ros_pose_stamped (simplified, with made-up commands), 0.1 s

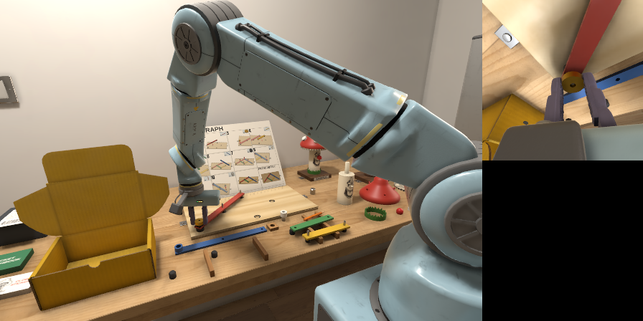R 319 -481 46, 0 0 -100, -94 35 -1, 25. Base. Camera 377 144 403, -30 -91 -29, -94 33 -5
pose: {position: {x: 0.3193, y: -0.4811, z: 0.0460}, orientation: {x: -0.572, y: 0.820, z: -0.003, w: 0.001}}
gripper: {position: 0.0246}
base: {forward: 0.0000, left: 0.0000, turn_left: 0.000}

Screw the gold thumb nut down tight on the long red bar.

pose: {position: {x: 0.3178, y: -0.4859, z: 0.0460}, orientation: {x: -0.381, y: 0.925, z: -0.003, w: 0.000}}
gripper: {position: 0.0346}
